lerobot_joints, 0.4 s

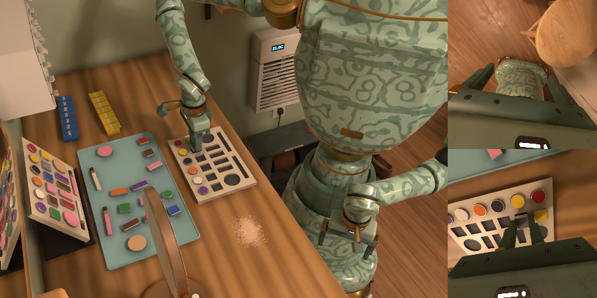R joints 58 96 -89 132 84 -70 107, 260 -409 837, 0 0 -100, -70 -71 0, 25. L joints 17 8 -45 94 51 -117 85, 346 59 687, 0 0 -100, 0 -100 0, 110. Torso joints 321. Base. Camera 1029 -32 1651, -67 -25 -70, -36 93 1
{"right_j1.pos": 58.1, "right_j2.pos": 95.7, "right_j3.pos": -89.4, "right_j4.pos": 132.0, "right_j5.pos": 83.7, "right_j6.pos": -70.0, "right_j7.pos": 107.3, "right_grip.pos": 23, "left_j1.pos": 17.1, "left_j2.pos": 7.5, "left_j3.pos": -45.3, "left_j4.pos": 94.1, "left_j5.pos": 51.5, "left_j6.pos": -117.4, "left_j7.pos": 85.1, "left_grip.pos": 100, "t1.pos": 321.4, "forward.pos": 0.0, "left.pos": 0.0, "turn_left.pos": 0.0}

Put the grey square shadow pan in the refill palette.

{"right_j1.pos": 57.3, "right_j2.pos": 94.7, "right_j3.pos": -90.1, "right_j4.pos": 131.0, "right_j5.pos": 82.0, "right_j6.pos": -68.8, "right_j7.pos": 107.6, "right_grip.pos": 21, "left_j1.pos": 17.1, "left_j2.pos": 7.5, "left_j3.pos": -45.3, "left_j4.pos": 94.1, "left_j5.pos": 51.5, "left_j6.pos": -117.4, "left_j7.pos": 85.1, "left_grip.pos": 100, "t1.pos": 321.4, "forward.pos": 0.0, "left.pos": 0.0, "turn_left.pos": 0.0}
